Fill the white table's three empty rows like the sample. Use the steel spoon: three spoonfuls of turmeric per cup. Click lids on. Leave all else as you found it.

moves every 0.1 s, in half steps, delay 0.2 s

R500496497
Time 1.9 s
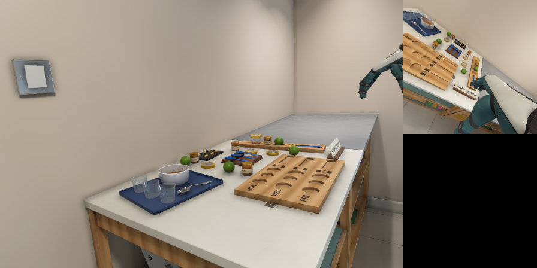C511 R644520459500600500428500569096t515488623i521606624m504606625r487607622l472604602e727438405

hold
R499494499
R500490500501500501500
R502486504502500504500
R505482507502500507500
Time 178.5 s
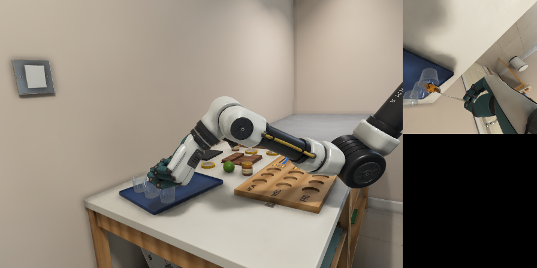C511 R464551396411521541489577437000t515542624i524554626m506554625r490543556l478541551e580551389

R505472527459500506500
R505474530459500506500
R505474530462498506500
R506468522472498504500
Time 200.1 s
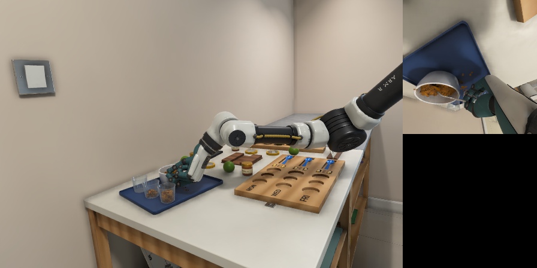C511 R468565433406516530505594465000t515542624i524553625m506554625r490543556l478541551e590539420

R502468486527502503500
R502484489535502503500
R504492490538500503500
R503494491535500503500
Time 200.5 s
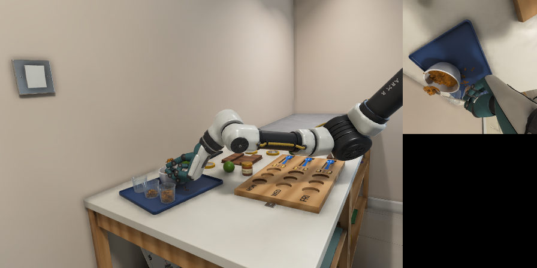C511 R468560431406508533503599485000t515542624i524553625m506554625r490543556l478541551e589543414

R503494494524500503500
hold
hold
hold
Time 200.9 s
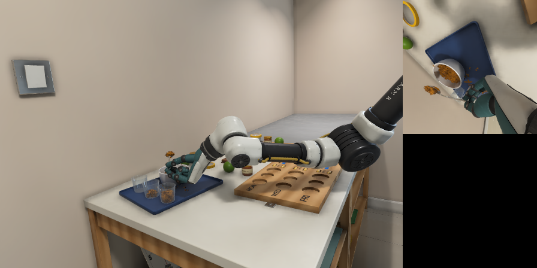C511 R468559430406500533502600506000t515542624i524553625m506554625r490543556l478541551e589548407

hold
R513486477499500501500
R524476454
R529470434497498503500
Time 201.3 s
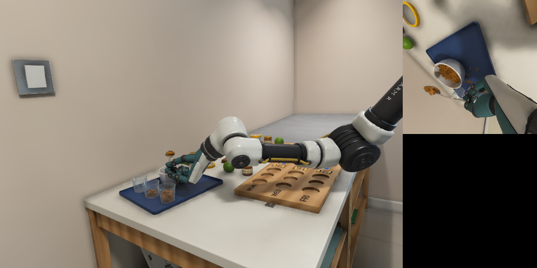C511 R469559429406499533501600506000t515542624i524553625m506554625r490543556l478541551e589548407

R524472427496496504500
R513480422496496504500
R497490424496496504500
R475504430495496506500
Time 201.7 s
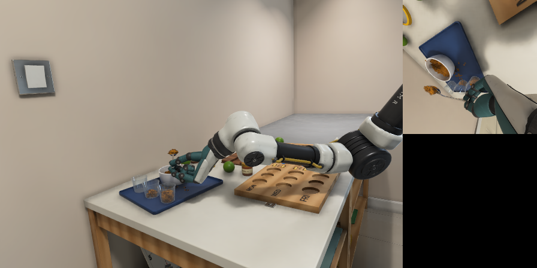C511 R473554416405498531499600503000t515542624i524553625m506554625r490543556l478541551e592551402

R457516441496494507500
R442530460496494507500
R440534480496496504500
R450526495486498501500
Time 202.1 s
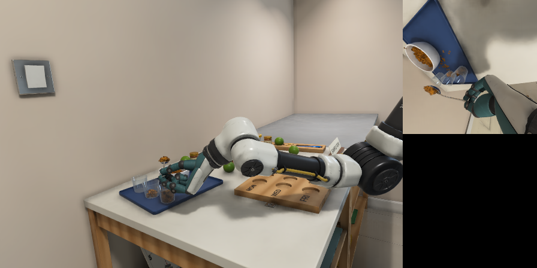C511 R467556403404495528495600500000t515542624i524553625m506554625r490543556l478541551e589555388

R466510501476498499500
R485494502467498497500
R497482503462500494500
R503472503460500493500
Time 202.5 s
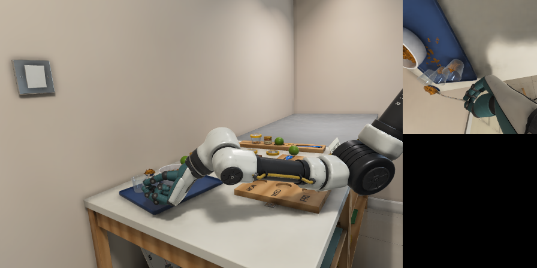C511 R457562402404498528494599488000t515542624i524553625m506554625r490543556l478541551e581553385

R502468507459498494500
R500466508459498494500
R500464511459500494500
R500464511460500493500
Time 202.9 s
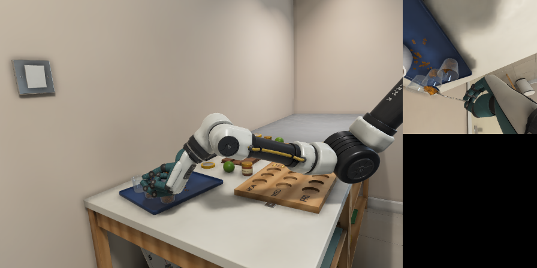C511 R457558403404509526498592460000t515542624i524553625m506554625r490543556l478541551e579549393

R500464511460500493500
R499466516460498496500
R499468521460498496500
R500470527459500494500
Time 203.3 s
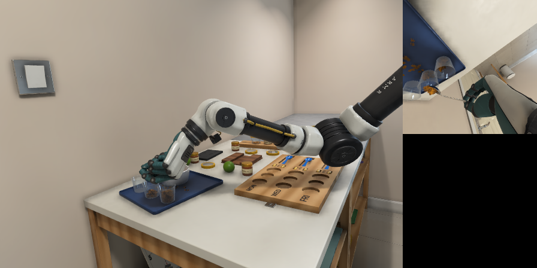C511 R457551405405520522501577436000t515542624i524553625m506554625r490543556l478541551e577543404

R498470526459500494500
R497474527459500494500
R498476528460498496500
R500472527464498494500
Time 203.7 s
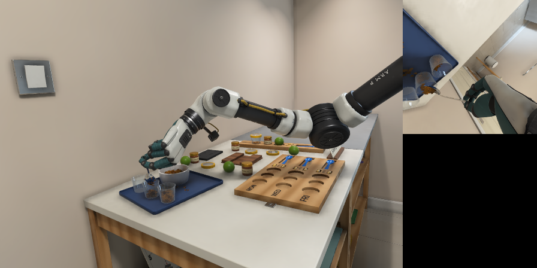C511 R456547410406529515504555417000t515542624i524553625m506554625r490543556l478541551e577534416

R501466523472500495500
R506458514487502499500
R516454512501506501500
R535458535507520501500
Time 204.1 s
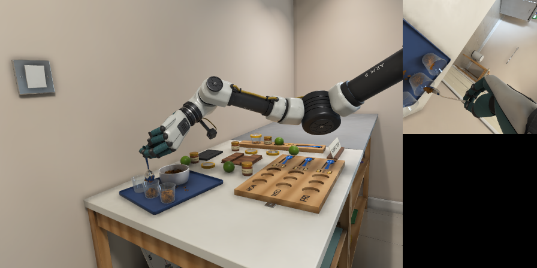C511 R455542416407535508505534406000t515542624i524553625m506554625r490543556l478541551e576526423

R553474563506532500500
R558500570503532500500
R550522558501528501500
R530540533
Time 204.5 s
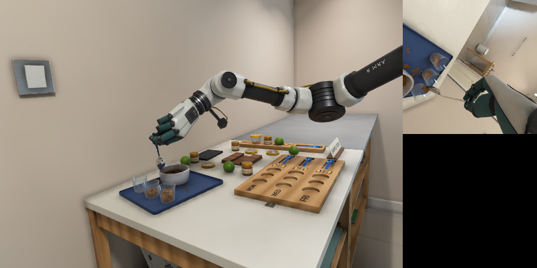C511 R463535426409534523491538408000t514542624i524553625m506554625r490543556l478541551e585520433

R512544511500506500500
R501546501
R500546497503502500500
R501542493511500500500
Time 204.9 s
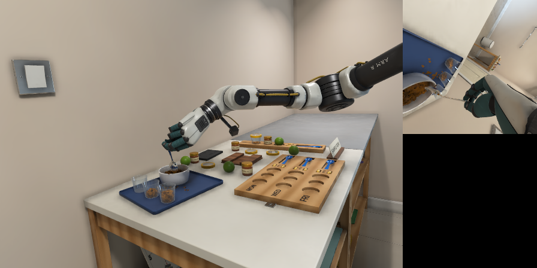C511 R468544432412534532482537409000t515542624i524553625m506554625r490543556l478541551e594514440

R502540489521500498500
R502534489531500496500
R501532490537500496500
R500528494539500496500
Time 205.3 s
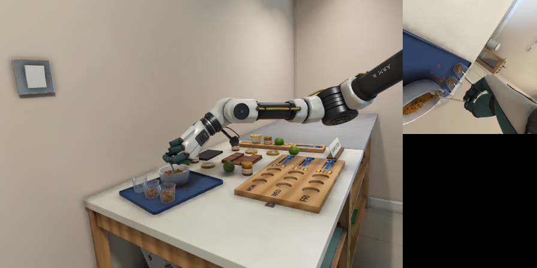C511 R468553431412532535482546413000t514542624i524552625m506554625r490543556l478541551e593523435

R501528501539502496500
R503526514537502496500
R505522524534500496500
R507512525534500496500
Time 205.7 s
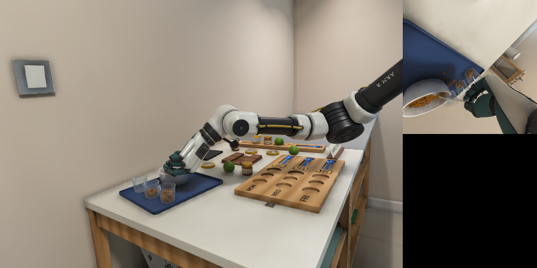C511 R468559432413524543484569429000t514542624i524552625m506554625r490543556l478541551e591534425

R505498515537500496500
R503484497539502496500
R501474482539502496500
R499476477539500496500
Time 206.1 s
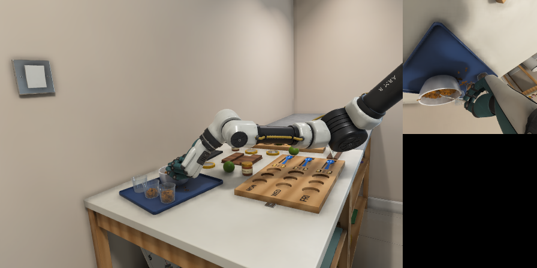C511 R468561436414515548486585448000t515541624i524553625m506554625r490543556l478541551e591539420

R499486483541500494500
R501494487541500494500
R500498489542502496500
R501496490541502497500
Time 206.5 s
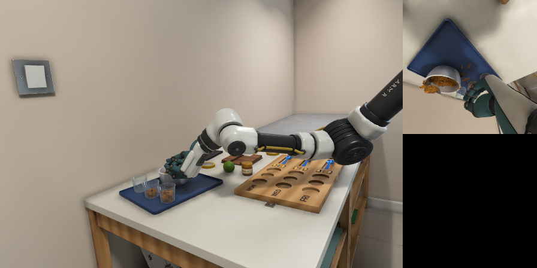C511 R468558433414505551490596474000t515541624i524553625m506554625r490543556l478541551e587545411

R501498490535500497500
R501496493523500499500
R503496497508500500500
hold
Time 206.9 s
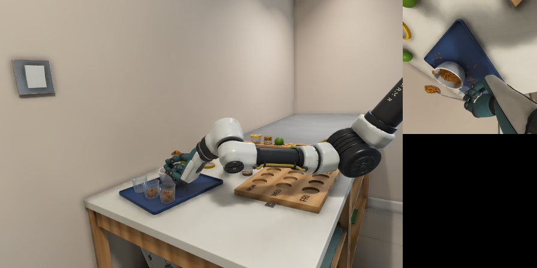C511 R468558431414494551493600500000t515541624i524553625m506554625r490543556l478541551e586549401

R503496500
hold
hold
R519496477
